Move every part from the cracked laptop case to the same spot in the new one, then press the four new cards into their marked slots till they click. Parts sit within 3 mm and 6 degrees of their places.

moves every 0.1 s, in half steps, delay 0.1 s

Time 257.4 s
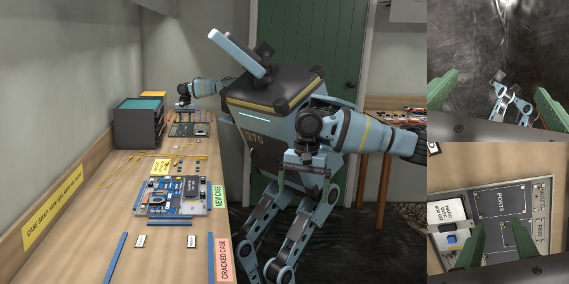C516 R457637786500600499401500489038e523573748 L564614497500600500409500542110e639574493

hold
hold
hold
B499504494
B497513484
R502498499 B495520476
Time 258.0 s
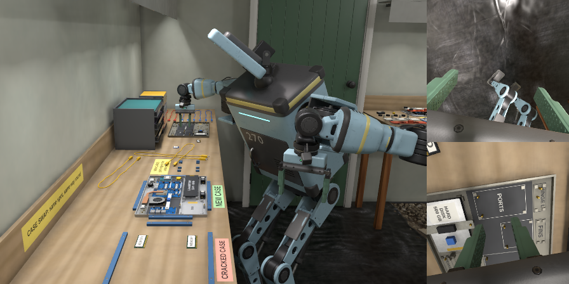C516 R458637787500600499400500490038e524573748 L563614497500600500409500542110e639574492

B495523473
B495520476
B497512486
hold
hold
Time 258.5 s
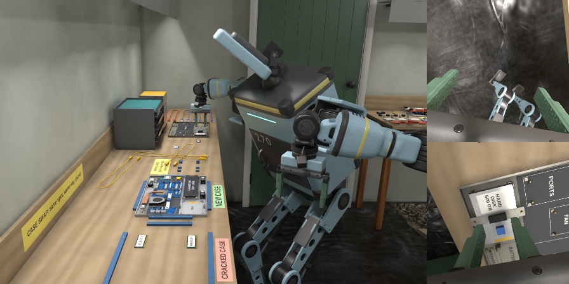C516 R480637788500600500400500498038e542573745 L561614491500600500413500550110e635574480

hold
hold
hold
hold
hold
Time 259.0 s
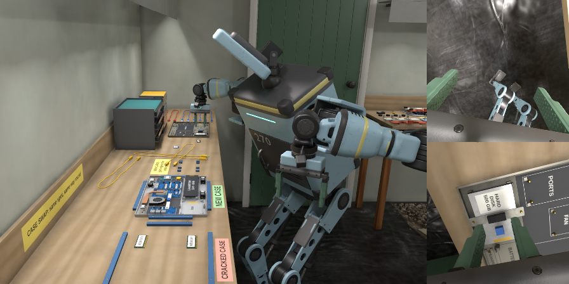C516 R479637789500600499400500498038e542573745 L560614491500600500413500550110e635574481

R500514500
R502528499
R502530499
R502524499
R500520500
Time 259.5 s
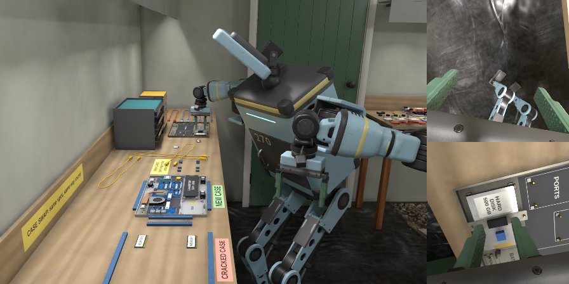C516 R479642789500600499400500498038e542575745 L560614491500600500413500550110e635574480

R501516502
R501510502
hold
hold
R499500498500500500487
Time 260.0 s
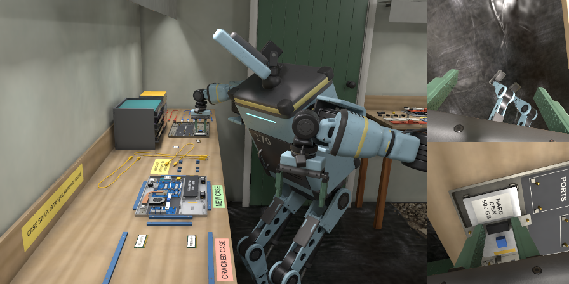C516 R480645789500600499400500498038e541577745 L560614491500600500413500550110e635574480

hold
R500500500
hold
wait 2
R500488500
R500474500
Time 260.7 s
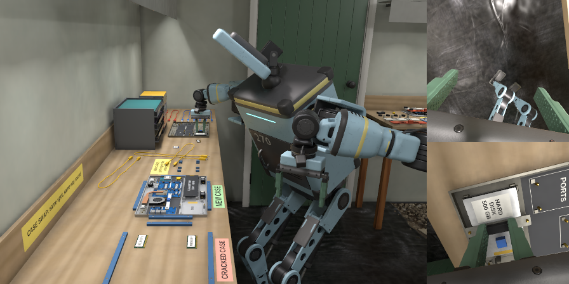C516 R480645789500600499400500498029e541577745 L560614491500600500413500550110e635574480

R499460496
R493452485
R474464457
R455482428
R444494413500498500500
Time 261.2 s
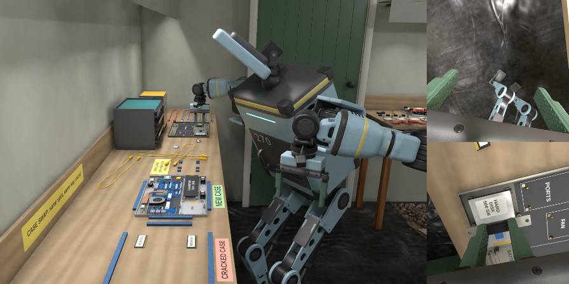C516 R477636784500600500400500498029e543572745 L560614491500600500413500550110e635574480

R443500409e481500503
R445506408e479504503
R446510412e469504503
R451518418e466504503
R459526433500498500500e470506502
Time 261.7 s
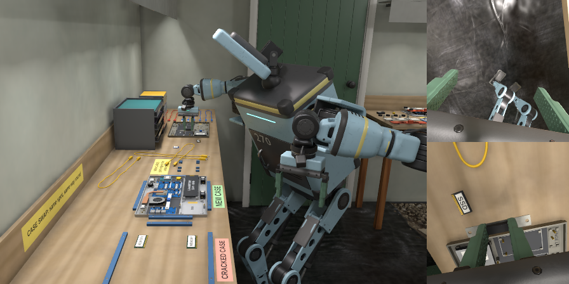C516 R462636760500600500400500497029e537571745 L560614491500600500413500550110e635574480

R475538461
R492548488
R500540500
R500528500
R500518500
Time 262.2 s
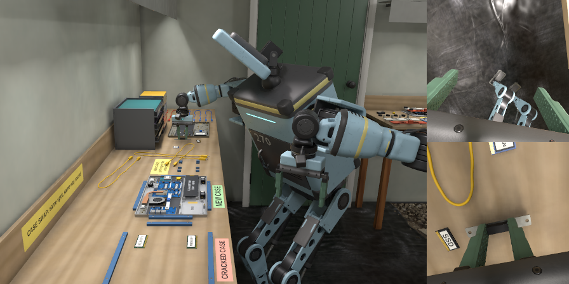C516 R457646750500600500400500497029e531573746 L560614491500600500413500550110e635574480

R501514502
hold
hold
hold
R500502500500500500510
R500502500500500500509
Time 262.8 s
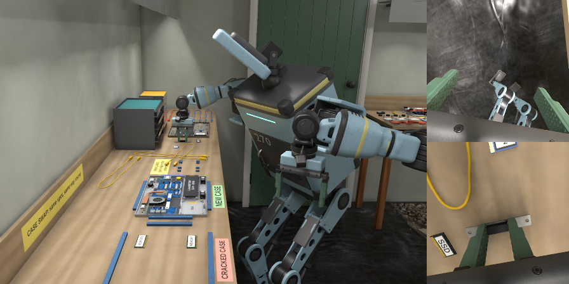C516 R457649750500600500400500497029e531573746 L560614491500600500413500550110e635574480

hold
hold
R500496500
R500484500
R501466502
